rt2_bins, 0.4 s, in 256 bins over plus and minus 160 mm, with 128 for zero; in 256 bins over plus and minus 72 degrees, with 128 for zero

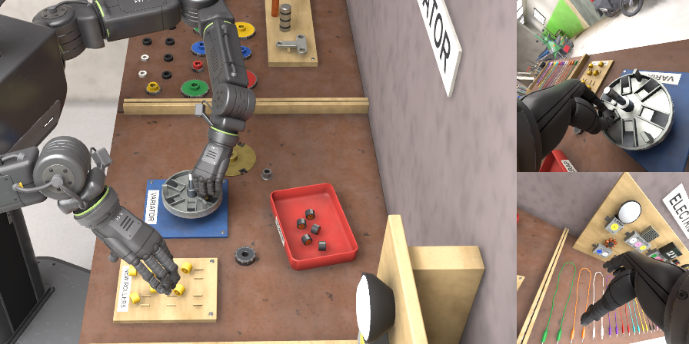R 561 -307 342, 0 0 -100, 100 0 0, 81, tips 13 -10 103, 18 89 104, 3 90 105, -11 90 102, -24 88 86. L 458 101 73, 0 0 -100, 10 99 0, 4, tips 13 -27 104, 13 -49 106, 6 -37 58, -8 -34 52, -18 -33 48. Base. Camera 979 -905 1235, -27 66 -70, 92 39 1

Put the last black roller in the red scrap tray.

0 128 128 128 128 128 128 0 128 128 128 128 128 128 128 128 128 128 128 128 128 128 128 177 150 139 128 128 133 255 128 128 128 128 128 128 128 128 125 128 128 126 128 127 126 128 128 128
